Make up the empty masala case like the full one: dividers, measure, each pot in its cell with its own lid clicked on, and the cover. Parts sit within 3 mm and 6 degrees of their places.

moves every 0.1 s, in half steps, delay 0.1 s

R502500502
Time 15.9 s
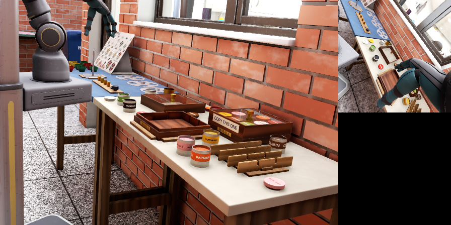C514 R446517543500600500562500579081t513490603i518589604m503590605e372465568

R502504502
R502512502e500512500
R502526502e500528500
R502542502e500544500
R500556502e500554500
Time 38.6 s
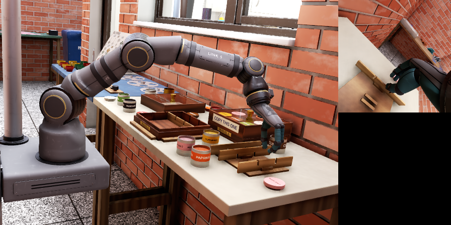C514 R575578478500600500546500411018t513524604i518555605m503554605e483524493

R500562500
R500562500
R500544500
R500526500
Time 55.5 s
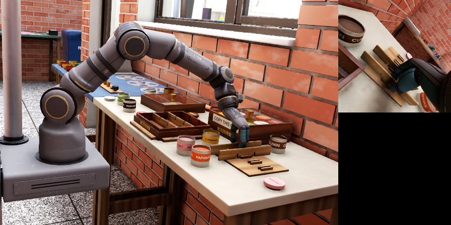C514 R560589508500600500546500411012t513527605i517552605m504551605e477517500

Rt500505500i500496500m500495500
Rt500505500i500496500m500495500
Rt500501500i500495500m500499500
Rt500500499i500495500
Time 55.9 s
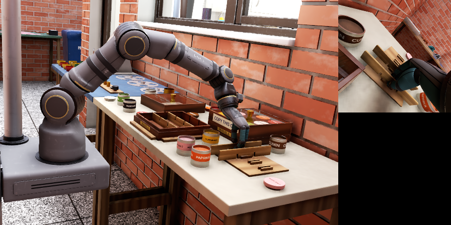C514 R560589508500600500546500411003t513531605i517547605m504547606e477517500

Rt500504499i500499500m500498499
Rt501510497i500498498m500496498
Rt501514496i500495497m500495498
Rt501514495i500493497
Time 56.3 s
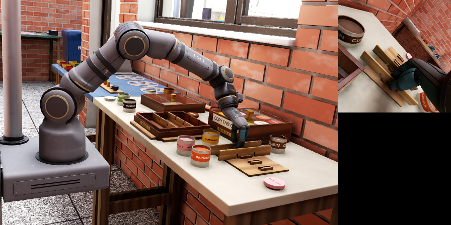C514 R560589508500600500546500411001t513532605i518546605m503546605e477517500

hold
hold
Rt502512496m501494498
hold
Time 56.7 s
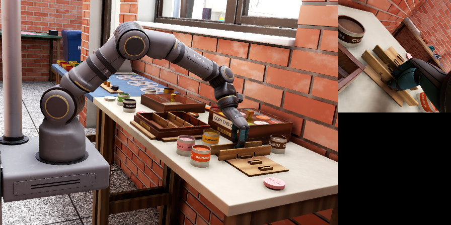C514 R560589508500600500546500411000t513533605i518546605m503546606e477517500

hold
Ri499493497m500495497
hold
Rt501512495
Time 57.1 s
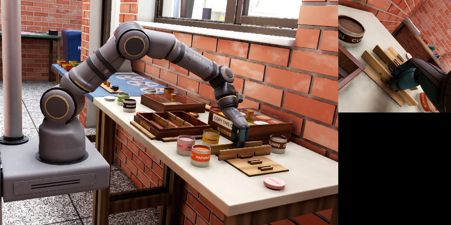C514 R560589508500600500546500411000t513533605i518546605m504546606e477517500

hold
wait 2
R500470500
R500438500
R500402500
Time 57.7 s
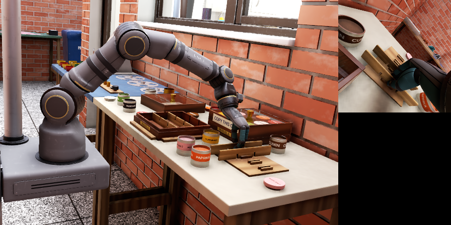C514 R560587508500600500546500411000t513533604i518546605m504546605e476517500

R500382500
R500384500
R500396500
R499430498
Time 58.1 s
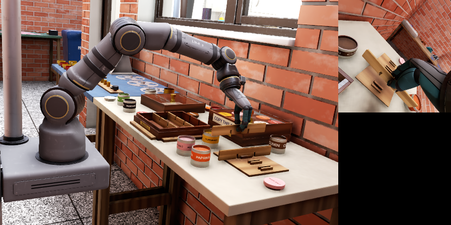C514 R560570508500600500546500411000t513533604i518546605m504546605e473514501

hold
hold
R500496500
hold
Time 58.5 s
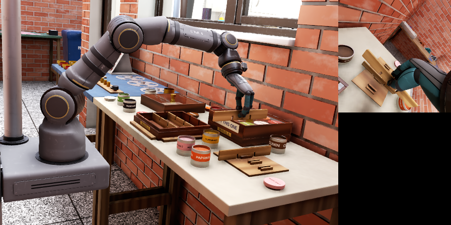C514 R560563508500600500546500411000t513533604i518546605m504546605e472513501

hold
B501503500
B505511500
B510523500
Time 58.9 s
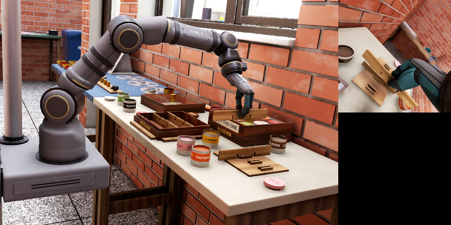C514 R560563508500600500546500411000t513533604i518546605m504546605e472513502

B515535500
B519545500
B523552500
B526558500
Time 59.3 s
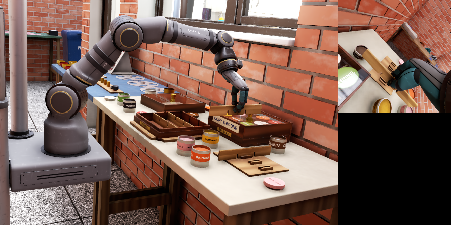C514 R558563528500600500546500411000t513533604i518546605m504546605e471513522

B527561500
B527561500
B526558499
B524553499
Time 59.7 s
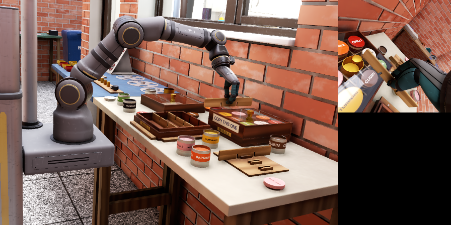C514 R557563552500600500546500411000t513533604i518546605m504546605e470513542

B520546500
B516537500
B511525500
B506513500
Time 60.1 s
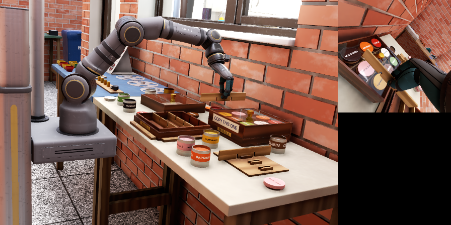C514 R555563572500600500546500411000t513533604i518546605m504546605e468513564

R501500494502500499500
hold
hold
hold
